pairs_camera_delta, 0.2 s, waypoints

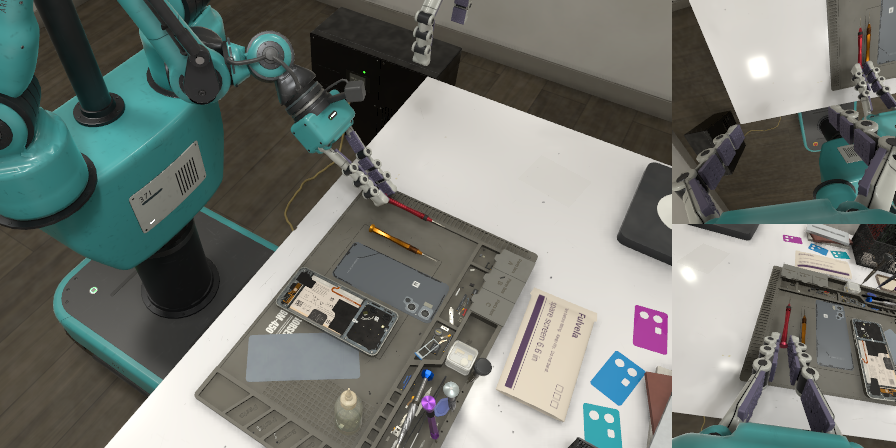R 69 -54 872, 64 72 25, -54 66 -52, 13. L 160 -279 864, 1 62 78, -54 66 -52, 116. Camera 704, -1 -62 -78

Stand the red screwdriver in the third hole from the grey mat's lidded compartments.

R: position x=+0 y=-5 z=-5 rotation rx=+0.0 ry=+0.2 rz=-0.2 grip=-13 | L: position x=+0 y=+0 z=+0
